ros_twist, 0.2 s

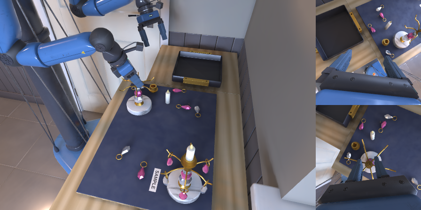R 412 -114 154, 37 28 -89, 60 -80 0, 36. L 428 144 197, 39 -32 -86, -63 -78 0, 94. Base. Camera 634 -731 668, -16 69 -71, 98 22 0

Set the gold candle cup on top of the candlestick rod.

right_twist: {linear: {x: -0.021, y: -0.012, z: 0.054}, angular: {x: 0.00, y: 0.00, z: 0.00}}
right_gripper: {position: 0.036}
left_twist: {linear: {x: 0.006, y: -0.053, z: -0.036}, angular: {x: 0.00, y: 0.00, z: -0.09}}
left_gripper: {position: 0.054}
cmd_vel: {linear: {x: 0.000, y: 0.000}, angular: {z: 0.00}}
